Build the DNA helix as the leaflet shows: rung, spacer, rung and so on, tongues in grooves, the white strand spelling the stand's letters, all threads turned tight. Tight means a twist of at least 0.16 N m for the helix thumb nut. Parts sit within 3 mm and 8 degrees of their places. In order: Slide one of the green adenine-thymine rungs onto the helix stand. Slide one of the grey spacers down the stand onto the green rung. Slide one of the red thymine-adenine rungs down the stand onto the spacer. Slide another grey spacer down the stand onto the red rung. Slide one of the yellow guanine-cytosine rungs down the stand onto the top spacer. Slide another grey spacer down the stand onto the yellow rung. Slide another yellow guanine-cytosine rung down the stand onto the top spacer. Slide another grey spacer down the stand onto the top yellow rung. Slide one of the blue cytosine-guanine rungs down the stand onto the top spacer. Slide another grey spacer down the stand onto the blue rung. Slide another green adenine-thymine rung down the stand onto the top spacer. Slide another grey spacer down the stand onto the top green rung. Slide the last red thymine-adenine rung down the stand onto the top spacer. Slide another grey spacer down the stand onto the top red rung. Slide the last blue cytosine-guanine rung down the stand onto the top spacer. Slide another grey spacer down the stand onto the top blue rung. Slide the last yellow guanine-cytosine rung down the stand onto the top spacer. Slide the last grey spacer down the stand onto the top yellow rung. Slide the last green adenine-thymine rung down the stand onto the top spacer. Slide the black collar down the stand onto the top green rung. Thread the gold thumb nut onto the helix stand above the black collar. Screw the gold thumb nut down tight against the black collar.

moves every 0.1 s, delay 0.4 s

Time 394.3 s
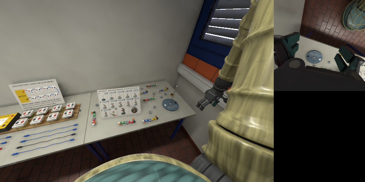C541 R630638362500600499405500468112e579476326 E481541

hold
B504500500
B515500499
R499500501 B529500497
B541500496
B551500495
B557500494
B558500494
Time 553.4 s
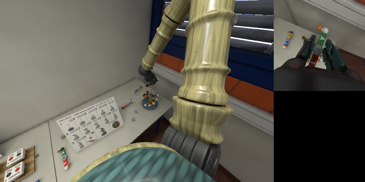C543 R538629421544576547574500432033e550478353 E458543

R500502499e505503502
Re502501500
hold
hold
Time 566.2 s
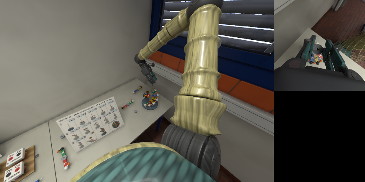C543 R538628421557577470453500412032e565502372 E458543

R500500498
R500501497500501500500
R500503497
R500504498500501500500
R499505499
R499506500
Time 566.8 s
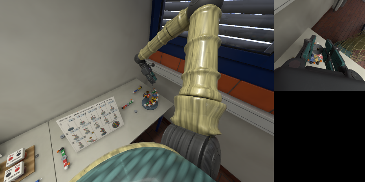C543 R538628421557577470453500412032e565502372 E458543

R500506499e502504503
R500504499
R500502499
hold
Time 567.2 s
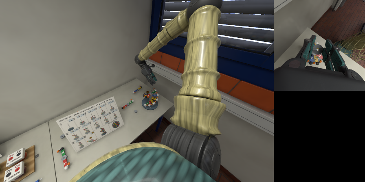C543 R538630420556576469452500412032e564504373 E458543

hold
hold
R499502499
R499506500
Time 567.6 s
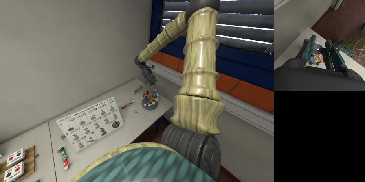C543 R538632420556577469452500412032e565505374 E458543

R500509500
R500510499
R500512499
R499516499e499510507
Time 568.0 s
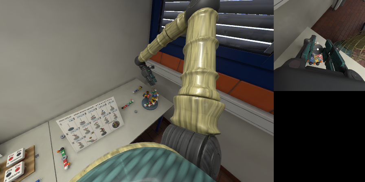C543 R538634420556577469452500412032e564505375 E458543

R499522500e498514509
R500528500e495516511
R500532500e493518512
R499533499e493519513
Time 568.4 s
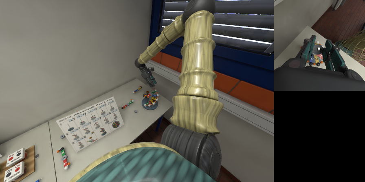C543 R538639420556576469452500412032e563509377 E458543

R500530499e493518511
R500524500e494515509
R499517499e497511506
R499511499
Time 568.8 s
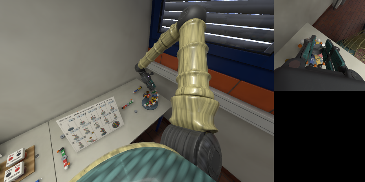C543 R538651420557576469452500412032e561514381 E458543

R500507499
R500505500
R500503499
R500501499
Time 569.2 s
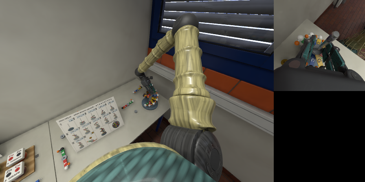C543 R538661420556576469452500412032e558522386 E458543

hold
hold
R499500500500500500514
hold
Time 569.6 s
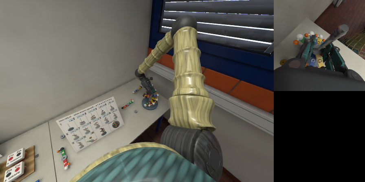C543 R538663420556577469452500412032e557523386 E458543

hold
R500500499
R496497501
R489492504
R481486509
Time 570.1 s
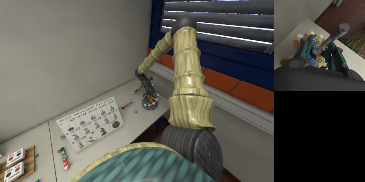C543 R538663420556577469452500412046e557523386 E458543

R473480514e486496500
R466476509500496500500e482491498
R462474497500489500500e478483494
R460473484501484500500e477476490
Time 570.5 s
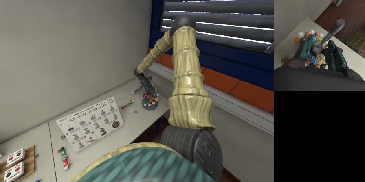C543 R534660422556577469452500412046e554522386 E458543

R461474474500482500500e477474487
R462477469500481500500e477474486
R463480468500481500500e477476485
R464482467500482500500e477478485
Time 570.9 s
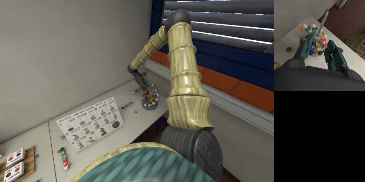C543 R518650422560577477465500406046e545515383 E458543

R463483465500482500500e476479485
R463485464500482500500e475481486
R463486463499482500500e474483485
R464488463499482500500e473484484
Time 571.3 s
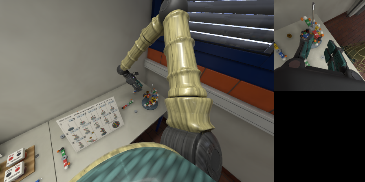C543 R502640409564577496493500400046e535504377 E458543

R464489463500482500500e472485484
R463490463500481500500e471487484
R463492463499481500500e470489484
R463494462499482500500e469490483
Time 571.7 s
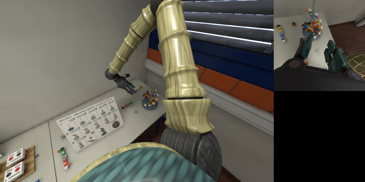C543 R486634394563577514521500402046e523496370 E458543

R463495462500482500500e469492483
R463497462500482500500e468494482
R463498462499482500500e467495482
R462499462499481500500e467496481
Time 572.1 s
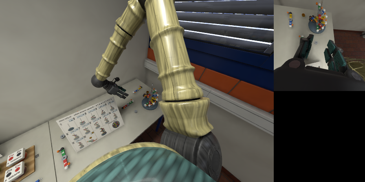C543 R470631378557576531548500412046e509491363 E458543

R463501462500481500500e467497481
R462502462500482501500e466499480
R462503462499482501500e467500479
R463505462499481500500e467502479
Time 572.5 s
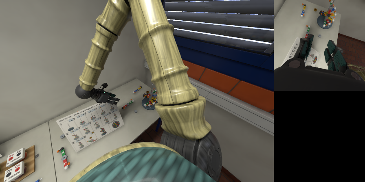C543 R455630363548576544568500427046e498488357 E458543

R463507462500481500500e466505479
R462509463500482501500e466507479
R462511463499481501500e466508478
R462512464499481500500e467509478
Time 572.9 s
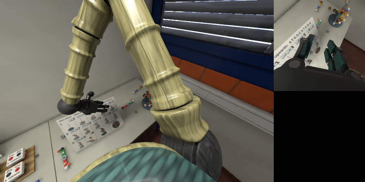C543 R437631345531576557588500452046e479488345 E458543

R463514464500481500500e467512479
R463516465500481501500e468514479
R462518466499481501500e470515479
R463520466499481500500e470517479
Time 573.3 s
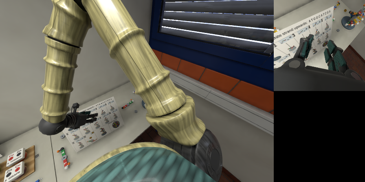C543 R422635330516577562597500475046e467490337 E458543

R463522467500481500500e470519479
R464524468500481501500e472529494
R464527470499481501500e475540510
R465531474499481501500e477549520
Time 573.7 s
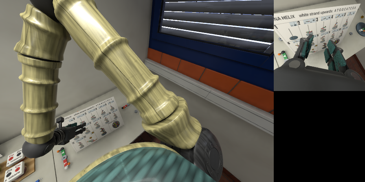C543 R404643313496577564600499507046e449498325 E458543

R466534476500481501500e479554524
R467536478500481501500e481553518
R468538479500481501500e483553516
R471541483500481501500e486553515
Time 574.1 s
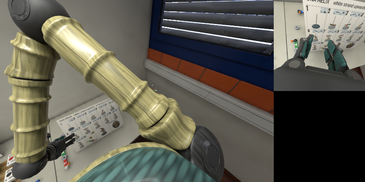C543 R389655300479577560594499534046e438514327 E458543

R473545489500481501500e488548511
R477544495500483501500e494551517
R483540499499488501500e497546516
R488533503499493501500e498533510
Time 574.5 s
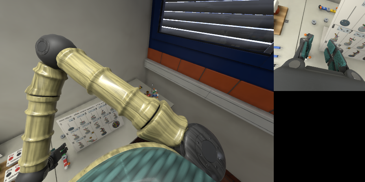C543 R375672291463577552581499559046e430537333 E458543

R492524504500496501500e497520502
R495515503e498513501
R498509502500499500500
hold
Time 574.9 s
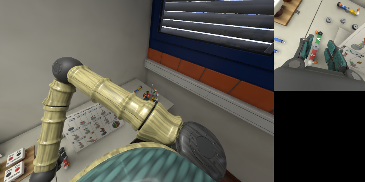C543 R367689288454577544569500573046e427555337 E458543

hold
hold
R500500500
hold
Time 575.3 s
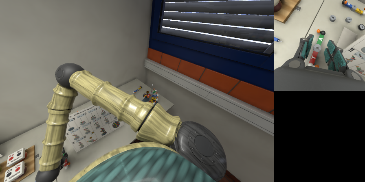C543 R366694289452577543567500574046e426559337 E458543

hold
hold
R500500500
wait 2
R497508504
R494516506500499500500
R495518505
R497517503e498515500
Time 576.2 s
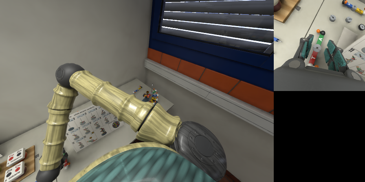C543 R366694290452577543567500574046e426559337 E458543

R499513500e499514501
R500510500
R500506500
R500504500
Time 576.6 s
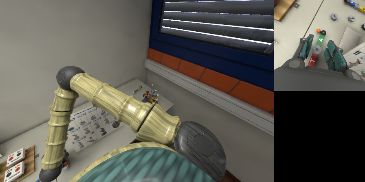C543 R364699291452577543566500575046e426563337 E458543

hold
hold
hold
R500500500500500500460
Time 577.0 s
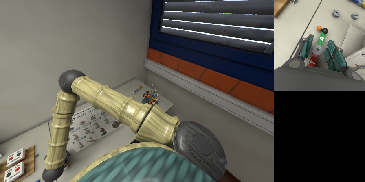C543 R364704292452577543566500575046e425568337 E458543

R500500500500500500460
R500500500500500500460
R500500500500500500490
R500500500500500500490
R500500499500500500490
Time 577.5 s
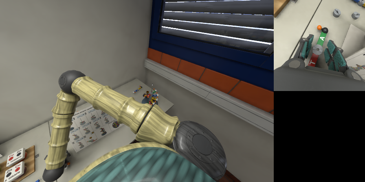C543 R364704292452577543566500575035e425568337 E458543

hold
hold
hold
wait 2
R501494500
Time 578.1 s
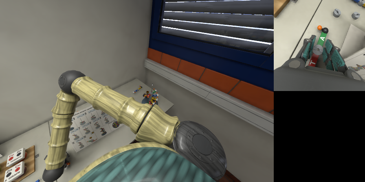C543 R364704292452577543566500575033e425568337 E458543

R501487500
R500475500e505479504
R500465500e507473505
R500455500e510464506
R500449501e512457504
R500446500500501500500e514458504
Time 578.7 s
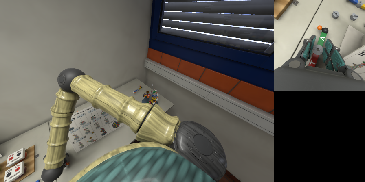C543 R364698292452577543566500575033e426563337 E458543

R501447500500503500500e514460502
R502453502500510500500e511466499
R503459503500516500500e507475496
R506462505501519499500e505479494
